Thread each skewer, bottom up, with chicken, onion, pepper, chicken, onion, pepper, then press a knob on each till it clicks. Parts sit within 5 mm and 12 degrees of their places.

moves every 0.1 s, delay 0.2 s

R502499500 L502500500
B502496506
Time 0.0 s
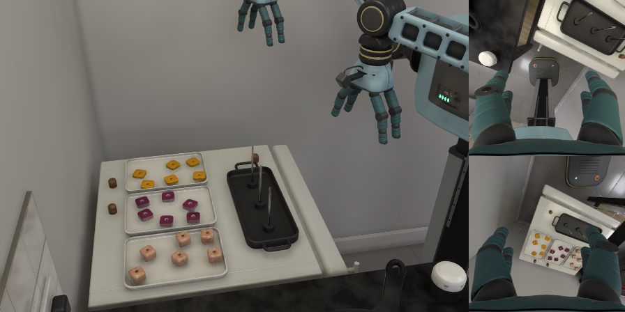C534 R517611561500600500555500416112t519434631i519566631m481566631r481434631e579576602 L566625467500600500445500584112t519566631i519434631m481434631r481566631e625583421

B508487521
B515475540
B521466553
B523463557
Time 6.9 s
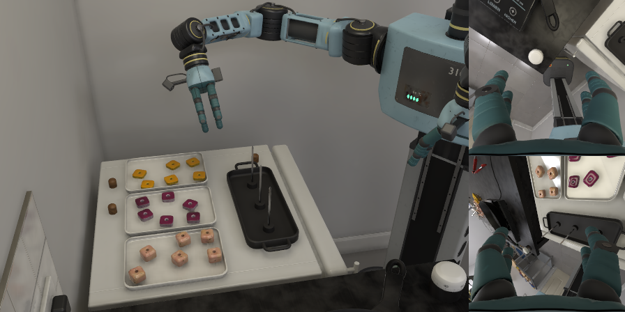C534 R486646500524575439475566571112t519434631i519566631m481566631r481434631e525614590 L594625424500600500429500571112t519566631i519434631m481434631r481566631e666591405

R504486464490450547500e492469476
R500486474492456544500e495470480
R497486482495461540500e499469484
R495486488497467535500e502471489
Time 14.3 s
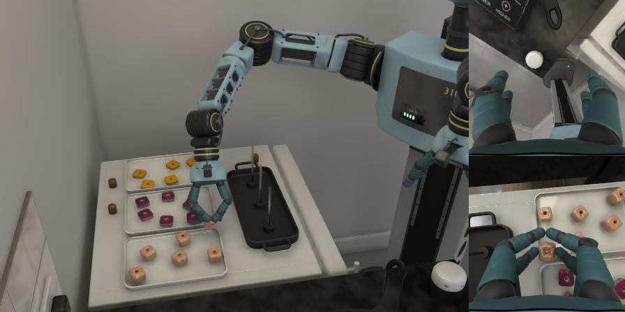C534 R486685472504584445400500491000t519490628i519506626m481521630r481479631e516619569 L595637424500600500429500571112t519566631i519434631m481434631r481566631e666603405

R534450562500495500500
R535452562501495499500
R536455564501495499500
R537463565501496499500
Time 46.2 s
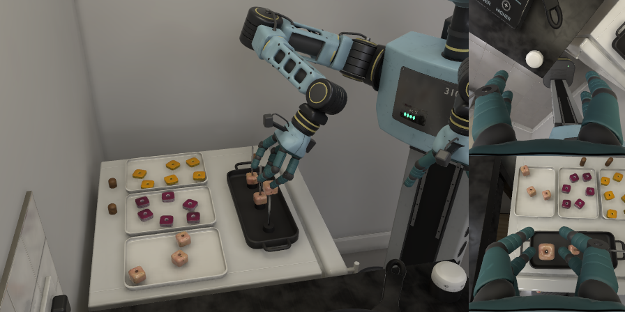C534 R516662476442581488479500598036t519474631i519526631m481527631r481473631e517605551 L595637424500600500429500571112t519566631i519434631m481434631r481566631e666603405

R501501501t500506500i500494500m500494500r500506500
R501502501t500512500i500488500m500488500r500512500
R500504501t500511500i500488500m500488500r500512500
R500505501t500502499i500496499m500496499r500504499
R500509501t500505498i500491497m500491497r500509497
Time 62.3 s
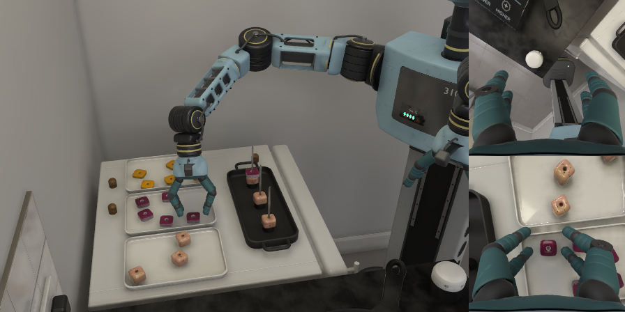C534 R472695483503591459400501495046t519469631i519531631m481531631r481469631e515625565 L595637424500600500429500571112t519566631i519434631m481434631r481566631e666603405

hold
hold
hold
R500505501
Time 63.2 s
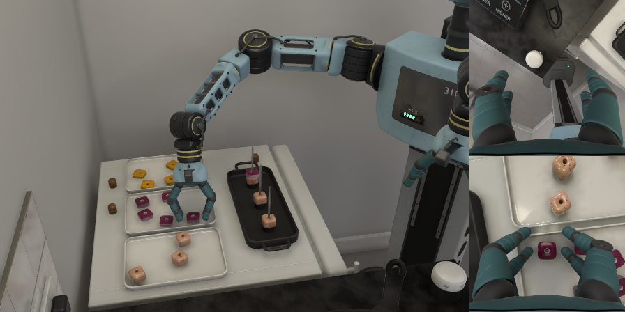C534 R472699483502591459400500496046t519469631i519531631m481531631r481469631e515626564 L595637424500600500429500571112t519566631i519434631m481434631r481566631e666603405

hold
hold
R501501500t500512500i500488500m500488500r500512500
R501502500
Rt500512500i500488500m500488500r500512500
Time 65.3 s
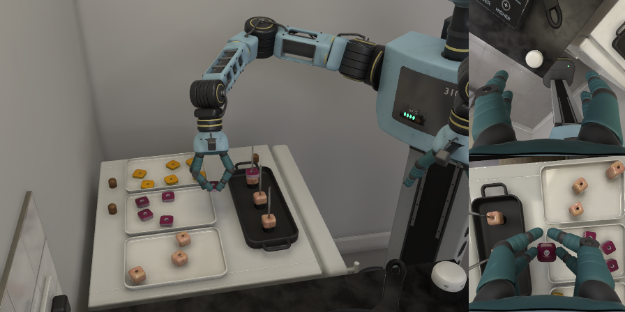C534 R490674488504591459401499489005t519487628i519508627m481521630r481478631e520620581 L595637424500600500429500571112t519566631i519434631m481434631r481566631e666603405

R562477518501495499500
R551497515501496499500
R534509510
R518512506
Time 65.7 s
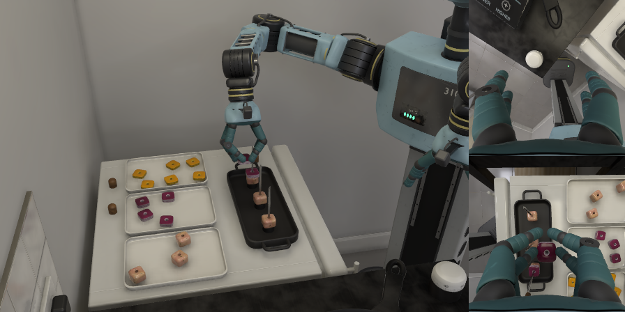C534 R509662493506591459401499483005t519487628i519508627m481521630r481478631e525622590 L595637424500600500429500571112t519566631i519434631m481434631r481566631e666603405

R508509503
hold
hold
R502500500
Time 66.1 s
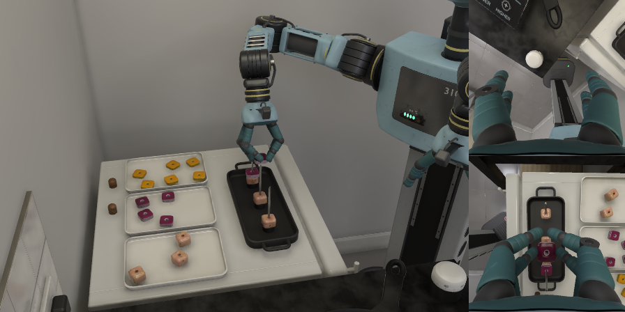C534 R515665495507591460402499482005t519487628i519508627m481521630r481478631e526624591 L595637424500600500429500571112t519566631i519434631m481434631r481566631e666603405

hold
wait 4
R501501500500499500500
R501504499
R501507499500498499500
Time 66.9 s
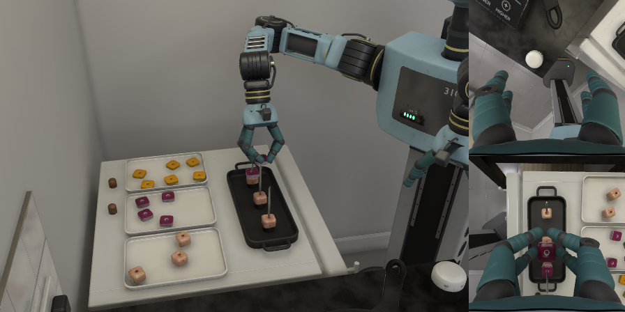C534 R516665495507591460402500482005t519487628i519508627m481521630r481478631e526624591 L595637424500600500429500571112t519566631i519434631m481434631r481566631e666603405

R501509499
R501511500
R502512500
R502511501
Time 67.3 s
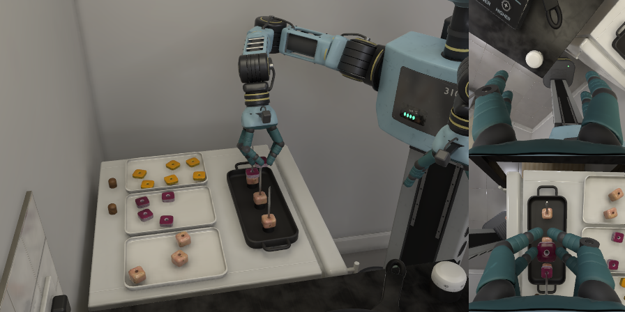C534 R516667494509591460402501480005t519487628i519508627m481521630r481478631e526624591 L595637424500600500429500571112t519566631i519434631m481434631r481566631e666603405

R502510501
hold
hold
hold
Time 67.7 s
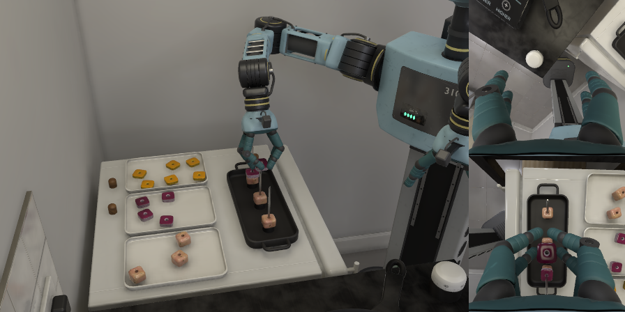C534 R516670494509591460402500480005t519487628i519508627m481522630r481478630e526624591 L595637424500600500429500571112t519566631i519434631m481434631r481566631e666603405

R501503500
hold
hold
R501501501
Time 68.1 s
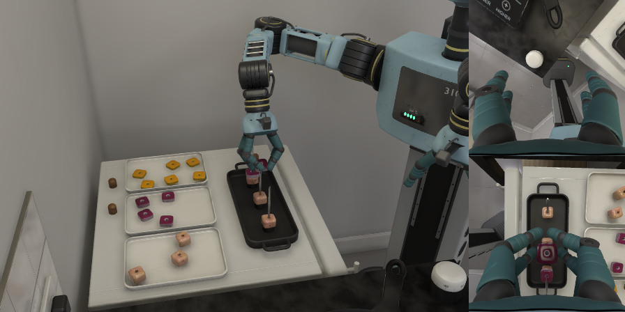C534 R516671494509591460402500480005t519487628i519508627m481522630r481478630e526624591 L595637424500600500429500571112t519566631i519434631m481434631r481566631e666603405

R501499501t500497500i500504501m500490497r500511497
R501494501t500491502i500512503m500498499r500502499
R501489500t500487502i500518504m500504500r500496500
R501484500t500489502i500516503m500505500r500495500
R501482500i500510502m500505501r500496501
R502486500m500502501
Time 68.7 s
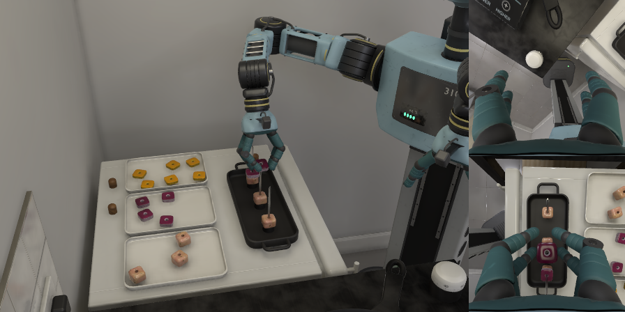C534 R516669494509591460402501480028t519477630i519521630m481525630r481475631e526624591 L595637424500600500429500571112t519566631i519434631m481434631r481566631e666603405

hold
R501496500
hold
R501499501r500501500
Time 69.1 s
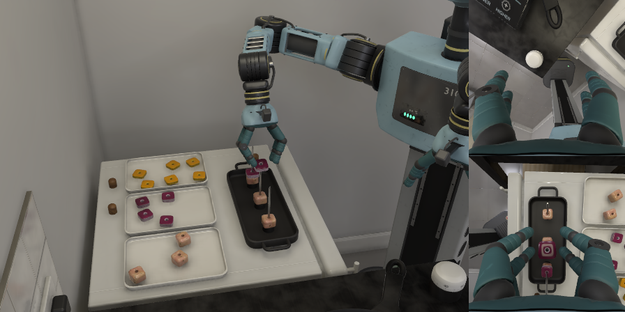C534 R516665494509591460402500480038t519473631i519527631m481528631r481472631e525623591 L595637424500600500429500571112t519566631i519434631m481434631r481566631e666603405

hold
Rt500505500i500494500m500493500r500507500
R501501501t500511500i500488500m500487500r500513500
R501502500t500511500i500488500m500487500r500513500
R501503500t500502500i500497499m500496499r500504499
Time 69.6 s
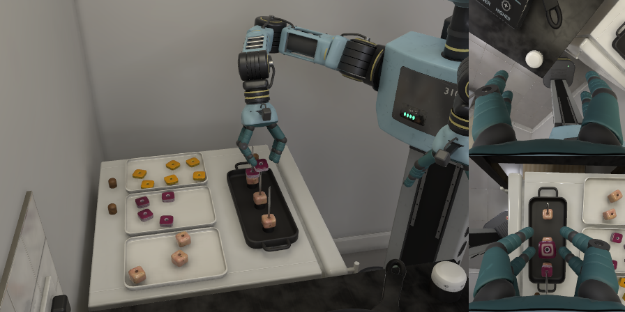C534 R516665494509591460402501480033t519476631i519525631m481524631r481475632e525623591 L595637424500600500429500571112t519566631i519434631m481434631r481566631e666603405

R501505500t500505499i500491498m500491497r500509497
R501510500t500501500i500498500m500497499r500503499
R501517501t500505499i500493498m500493498r500507498
R502529501t500506498i500491497m500491497r500510497
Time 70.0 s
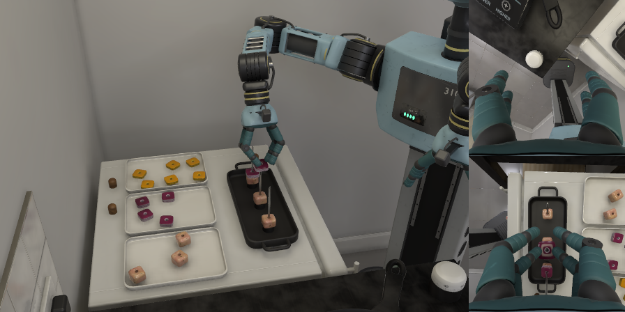C534 R516666494509591460402501480015t519484631i519515630m481514630r481486630e525624591 L595637424500600500429500571112t519566631i519434631m481434631r481566631e666603405

R501542501t500507497i500489496m500489496r500511496
R501551501t500505498m500490496
R500554502t500503499e500505498
R500550503m500493498e499504498
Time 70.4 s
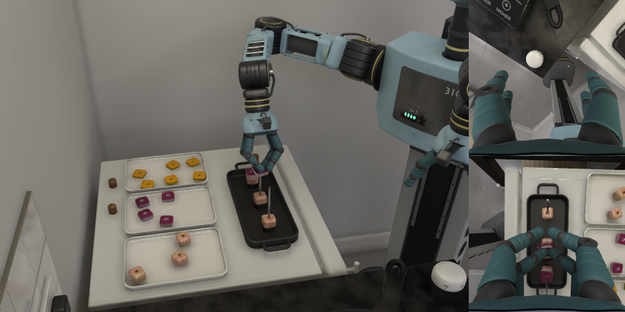C534 R516673494508591460402500480000t519491628i519505627m481508628r481493628e525625591 L595637424500600500429500571112t519566631i519434631m481434631r481566631e666603405

R500542503t500497502i500506502m500501502r500498502e499503498
R500530503t500495503i500509504m500507504r500492504e499503498
Rm500508504r500491504e500501499
Rm500509505r500490505
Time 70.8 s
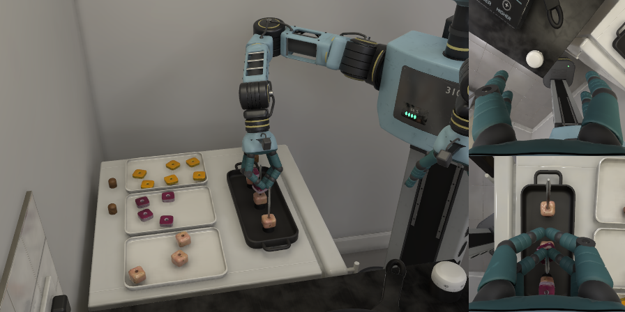C534 R516686493508591460402500479001t519490629i519507628m481508628r481493628e525626590 L595637423500600500429500571112t519566631i519434631m481434631r481566631e666603405

Rm500510505r500489505
Rm500511505r500489505
Rm500512505r500487505
Rt500494500i500506500m500518504r500481504
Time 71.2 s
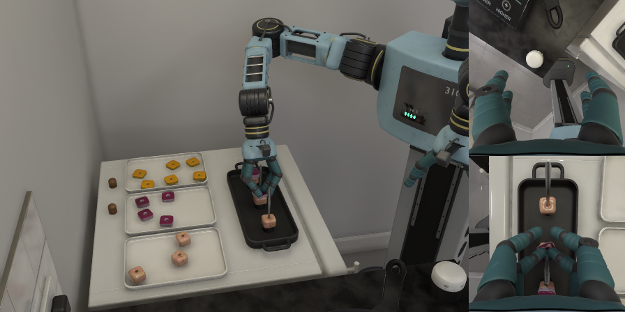C534 R516689494508591460402500480011t519486631i519513631m481509629r481492629e525626590 L595637424500600500429500571112t519566631i519434631m481434631r481566631e666603405

R500501502t500485500i500515500m500531502r500468502
R500497502m500535501r500465501
R501495503500495500500m500532500r500467500
R501493502499489500500m500503499r500495499
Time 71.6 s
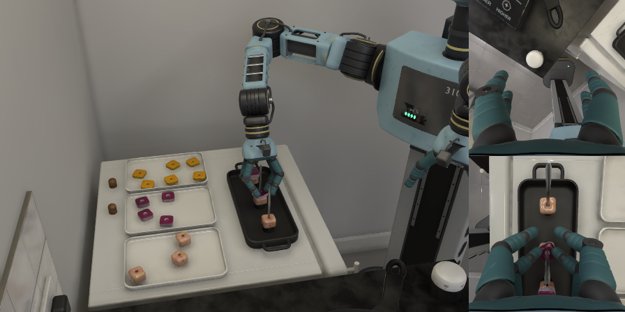C534 R516689494509592461402501480034t519474631i519524631m481530632r481469632e525626590 L595637423500600500429500571112t519566631i519434631m481434631r481566631e666603405

R503494501499484500500m500491500r500509500
R503495501500482500500m500488500r500513500
R503496501500482500500m500492500r500509500
R502496501500482500500
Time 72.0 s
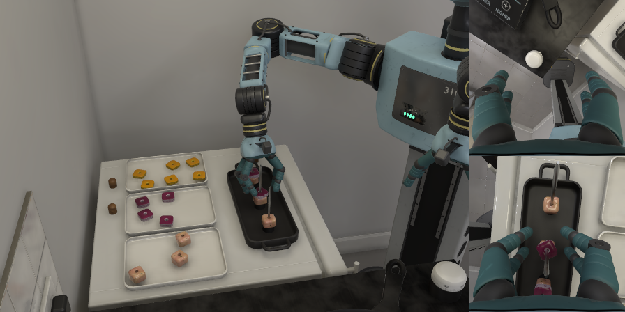C534 R516687494514591461406500467041t519471631i519528631m481533631r481466632e525625590 L595637424500600500429500571112t519566631i519434631m481434631r481566631e666603405

R502497502500482500500r500503500
R502498502500482500500
R502503502500487500500
R502508501
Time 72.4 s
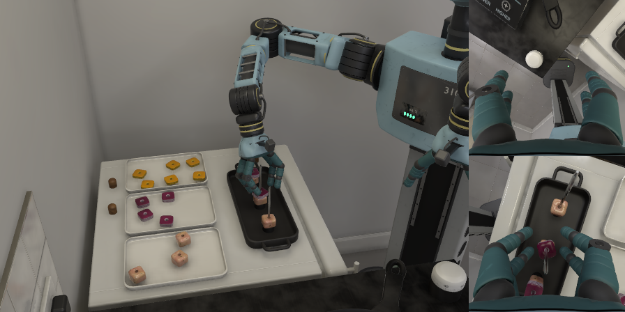C534 R517686495521591465414500449041t519471631i519528631m481529631r481471631e523625588 L595637424500600500429500571112t519566631i519434631m481434631r481566631e666603405

R502511500
R501512500
R501509501
R501505501
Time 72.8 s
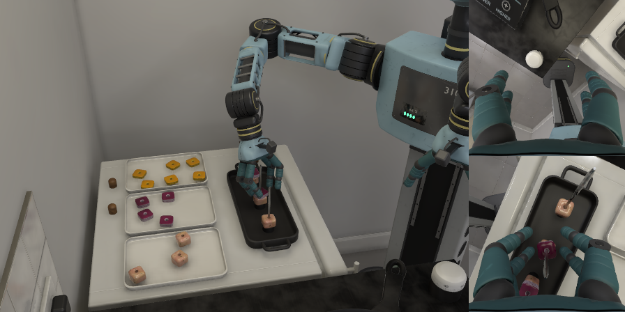C534 R517689495524591466418500443041t519471631i519528631m481529631r481471631e523625587 L595637424500600500429500571112t519566631i519434631m481434631r481566631e666603405

hold
hold
hold
R501500500t500512500i500488500m500488500r500512500
R501501500m500487500
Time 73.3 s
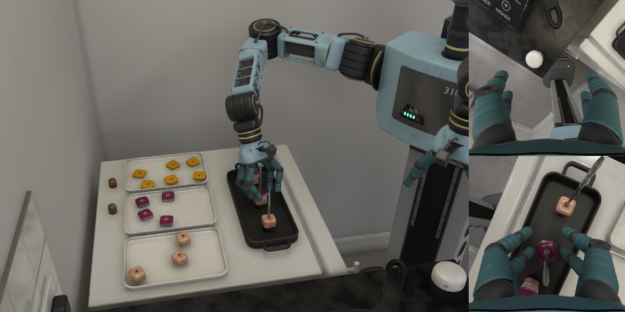C534 R517691495523591466418500443041t519471631i519528631m481529631r481471631e523625586 L595637424500600500429500571112t519566631i519434631m481434631r481566631e666603405

Rt500502499i500497499m500497499r500503499
Rt500500498i500497498m500494497r500507497
R501501500t500503498i500492496m500489495r500513495
Rt500507498i500488496m500485495r500516495
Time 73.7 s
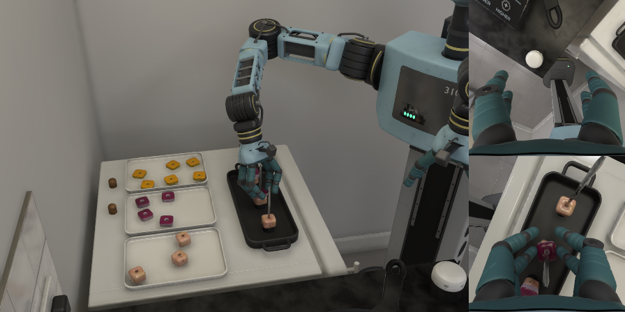C534 R517691495523591466418500443025t519479630i519520630m481523631r481476631e523625586 L595637424500600500429500571112t519566631i519434631m481434631r481566631e666603405

Rr500516495
hold
Ri500499500
R500500500500505500500
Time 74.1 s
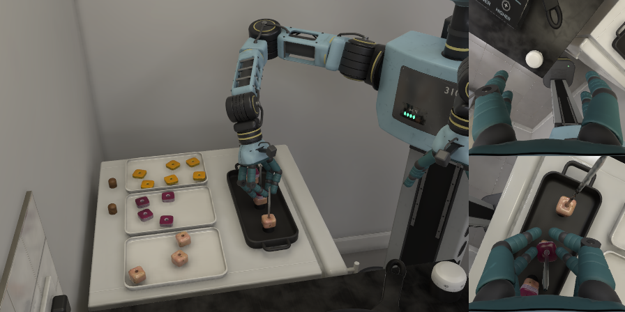C534 R517691495523591466418500443008t519486628i519509627m481522630r481477631e523625586 L595637424500600500429500571112t519566631i519434631m481434631r481566631e666603405

R500499500500512500500
R499499500500517501500
R499499500500520501500
R499499500500520501500
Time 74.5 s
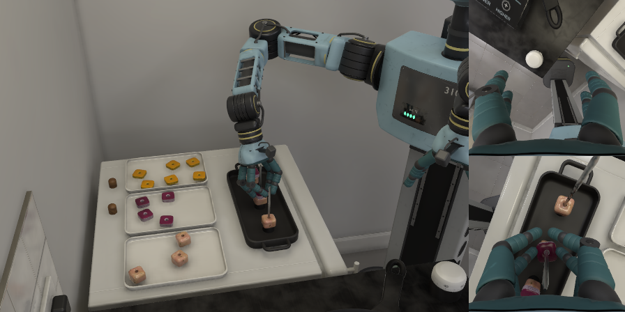C534 R517691495520591465413501451007t519486628i519509627m481522631r481477631e523626587 L595637424500600500429500571112t519566631i519434631m481434631r481566631e666603405

R499499500500521500500
R499499500500521500500
R499499500500520500500
R500499500499515500500
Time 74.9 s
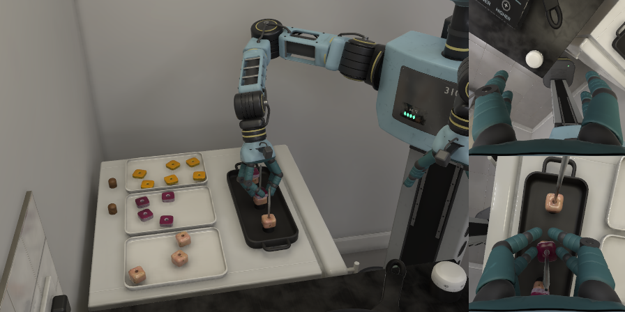C534 R516691495512591461404500472007t519486628i519509627m481522631r481477631e525626590 L595637424500600500429500571112t519566631i519434631m481434631r481566631e666603405

hold
hold
hold
hold
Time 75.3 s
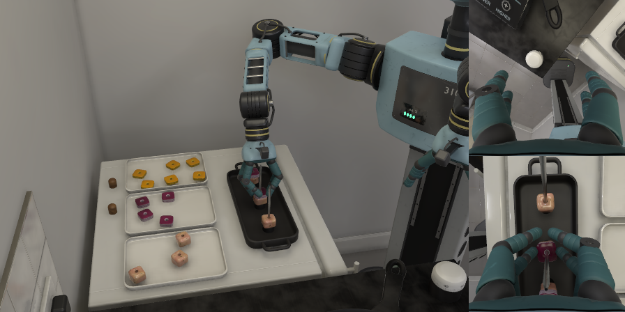C534 R515691494507591459401500484007t519486628i519509627m481522631r481477631e525627591 L595637424500600500429500571112t519566631i519434631m481434631r481566631e666603405

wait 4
R501498500t500496501i500504501m500490497r500511497
R501497500t500489502i500514503m500500499r500501499
R501494500t500485503i500520504m500507501r500493500
R501484501t500488502i500518503m500508501r500492500
R501472501m500508500r500492500
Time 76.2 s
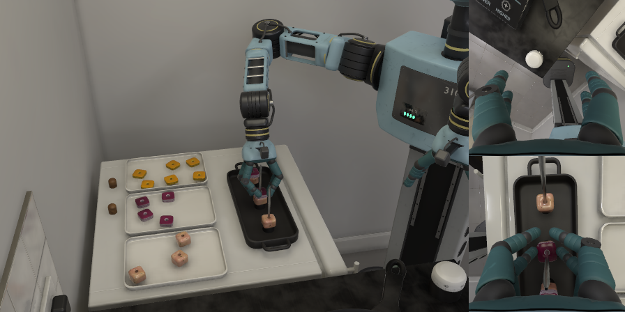C534 R515691494507591459401500485022t519479630i519517629m481524631r481476631e525627591 L595637424500600500429500571112t519566631i519434631m481434631r481566631e666603405

R501453501501501500500t500497500m500504500r500496500
R499437500501502500500i500502500r500499500
R495425499501503500500
R487423496500504500500e496481490
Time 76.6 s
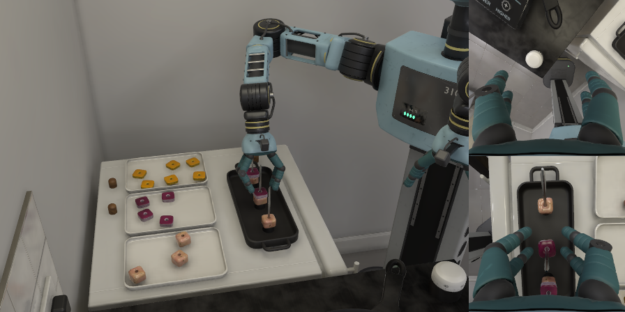C534 R515681495506591459401500485045t519469631i519531631m481531631r481469631e526626592 L595637424500600500429500571112t519566631i519434631m481434631r481566631e666603405

R468441491500504500500
R448466486500505500500
R435498483500505500500
R429521481500506500500
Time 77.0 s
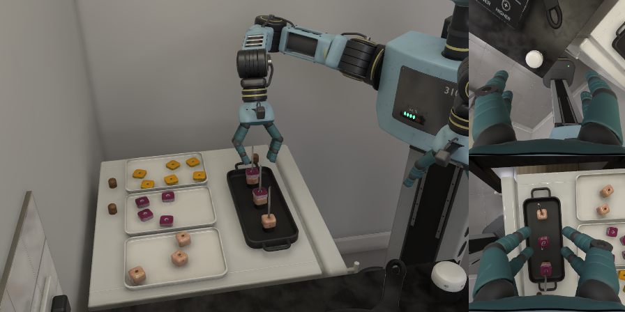C534 R510660493505591459401500489046t519469631i519531631m481531631r481469631e524620588 L595637424500600500429500571112t519566631i519434631m481434631r481566631e666603405

R429538482500506501500
R431547483500506501500e485498460
R432551483500506502500
R433553484500506502500
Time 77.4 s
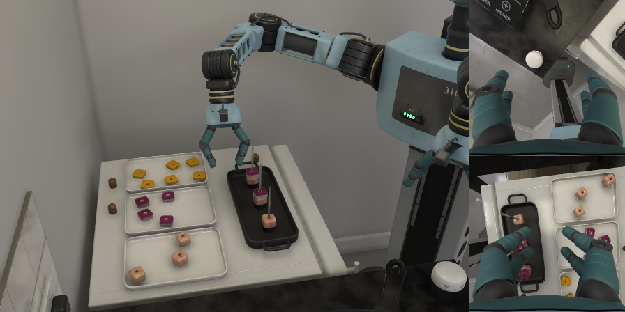C534 R488665487504591460400502494046t519469631i519531631m481531631r481469631e519618577 L595637424500600500429500571112t519566631i519434631m481434631r481566631e666603405

R434553484500506502500
R439552485499505502500
R451548488499504502500
R465543492
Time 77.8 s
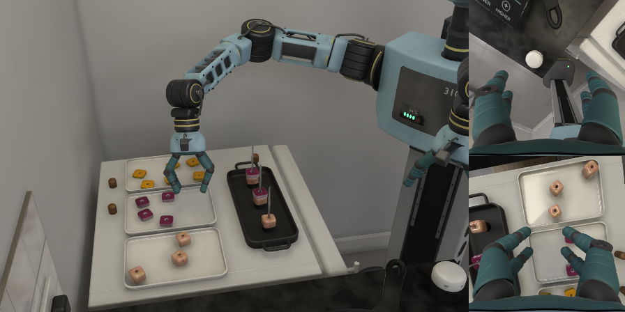C534 R467681483502592460400502500046t519469631i519531631m481531631r481469631e514621561 L595637424500600500429500571112t519566631i519434631m481434631r481566631e666603405

R480533495
R491523498
R497513500500501502500
hold
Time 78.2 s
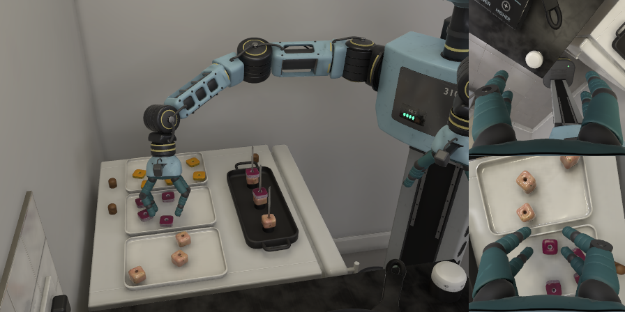C534 R455694480500591459400502502046t519469631i519531631m481531631r481469631e514628550 L595637424500600500429500571112t519566631i519434631m481434631r481566631e666603405

R501502501
hold
hold
hold
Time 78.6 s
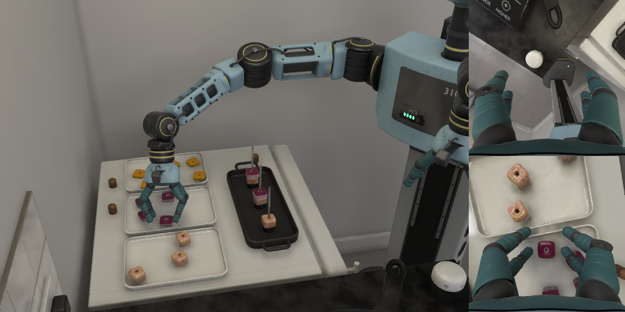C534 R455696480499591459400500503046t519469631i519531631m481531631r481469631e514629550 L595637424500600500429500571112t519566631i519434631m481434631r481566631e666603405

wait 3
R502499500
hold
hold
R502504501
R502509502
R502512502
R502511501
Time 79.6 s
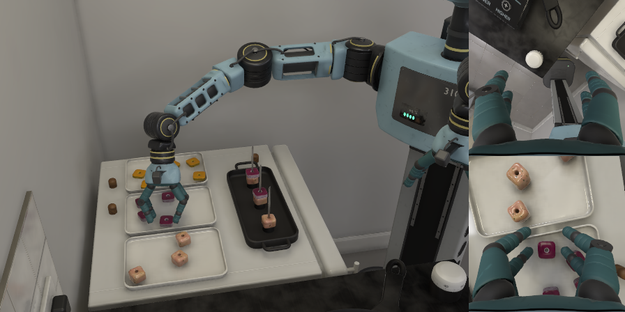C534 R455698480499591459400500503046t519469631i519531631m481531631r481469631e514629550 L595637424500600500429500571112t519566631i519434631m481434631r481566631e666603405

hold
hold
hold
hold
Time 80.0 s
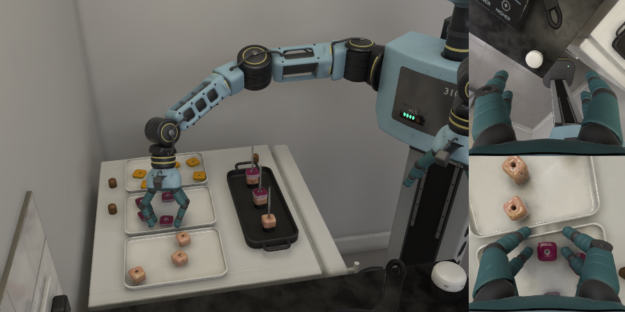C534 R455701480499591459400500503046t519469631i519531631m481531631r481469631e514631549 L595637424500600500429500571112t519566631i519434631m481434631r481566631e666603405

R501501501t500512500i500488500m500488500r500512500
hold
R502502500t500512500i500488500m500488500r500512500
R502502500t500502499i500497499m500496499r500503499
Rt500503498i500494497m500491497r500507497
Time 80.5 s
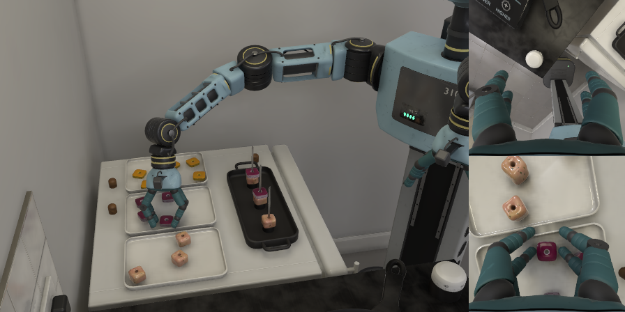C534 R455701480498591459400500503026t519479631i519522631m481525632r481477631e514631549 L595637424500600500429500571112t519566631i519434631m481434631r481566631e666603405

Rt500505497i500490496m500485495r500513495
Rt500507497i500489496m500483495r500515495
Rm500484495
R503500501
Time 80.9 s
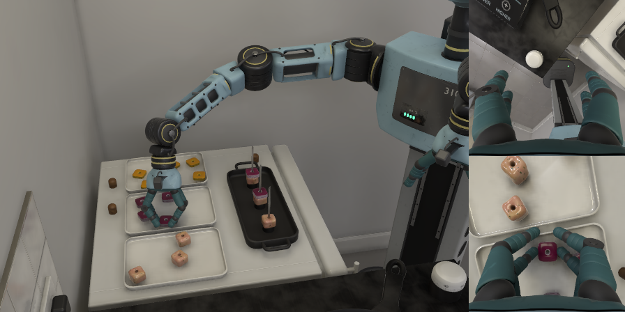C534 R455701480498591459400500503012t519485629i519513628m481523631r481479630e514631549 L595637424500600500429500571112t519566631i519434631m481434631r481566631e666603405

R504491501i500499499
R508480500500499500500
R522464498500498500500
R540453496500496500500t500500501i500500501e501470530
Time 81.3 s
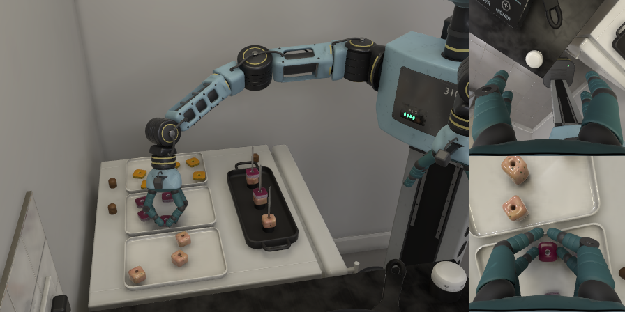C534 R455700480498591459400500503004t519488628i519508626m481523631r481479630e514630550 L595637424500600500429500571112t519566631i519434631m481434631r481566631e666603405

R557447495500495500500
R568447495500493499500
R574448494500492499500
R576449494500491499500
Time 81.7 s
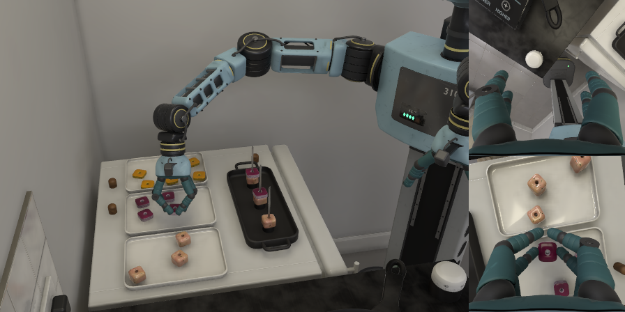C534 R467686478499591459400499499004t519488628i519508627m481523631r481479630e515620562 L595637424500600500429500571112t519566631i519434631m481434631r481566631e666603405

R577451493500491499500
R578453493501491499500
R580461493501492499500e505485509
R580470493501493499500e504486505
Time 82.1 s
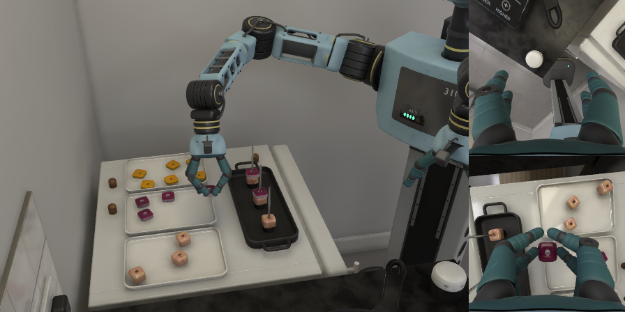C534 R490671476503591459400499491004t519488628i519508627m481523631r481479630e517615570 L595637424500600500429500571112t519566631i519434631m481434631r481566631e666603405

R571485494500494499500e502490500
R559497496500495499500e501494498
R539505497
R522509499
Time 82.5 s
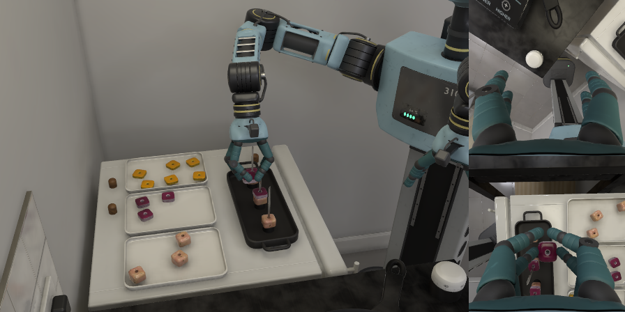C534 R513662473506592460401499484004t519488628i519508627m481523631r481479630e518612571 L595637424500600500429500571112t519566631i519434631m481434631r481566631e666603405

R509507500
hold
hold
R501500501
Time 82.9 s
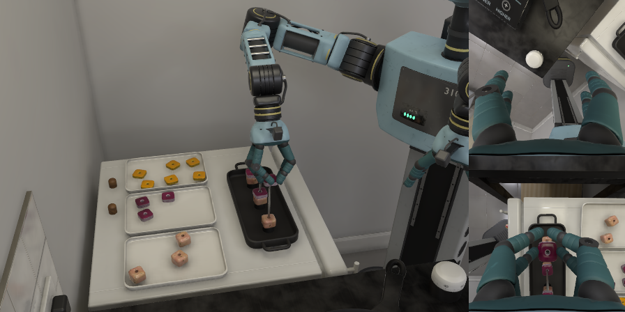C534 R520665472507591460402500482004t519488628i519508627m481523631r481479630e518612571 L595637424500600500429500571112t519566631i519434631m481434631r481566631e666603405

hold
hold
hold
hold
R500500500
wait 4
